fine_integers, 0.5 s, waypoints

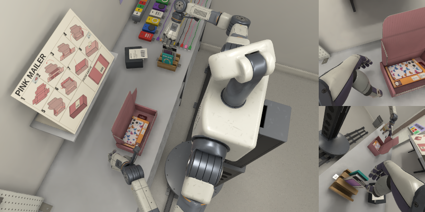R 400 -505 966, 20 -1 -98, -4 100 -2, 23, tips 15 28 125, 21 66 125, 4 66 125, -12 67 122, -27 69 109. L 416 189 887, 1 -44 -90, -100 -5 1, 87, tips 15 4 124, 21 -98 125, 4 -98 125, -13 -98 121, -28 -98 106. Base. Camera 164 412 2122, 13 -40 -91, -94 -33 1
39967,-50454,96592,-669,29356,-188,2296,1465,2778,12453,2079,6595,12524,444,6554,12534,-1244,6657,12174,-2723,6881,10921,41638,18902,88702,20235,-19135,4502,8720,1495,429,12402,2113,-9803,12543,403,-9779,12505,-1269,-9820,12143,-2761,-9828,10553,0,0,0

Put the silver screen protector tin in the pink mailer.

39967,-50811,92166,-541,29304,-264,2342,1479,2754,12456,2076,6630,12548,446,6574,12541,-1248,6737,12177,-2732,6889,10919,41643,18900,88702,20235,-19136,4501,8680,1502,427,12405,2107,-9798,12546,408,-9800,12505,-1264,-9841,12140,-2755,-9855,10563,0,0,0
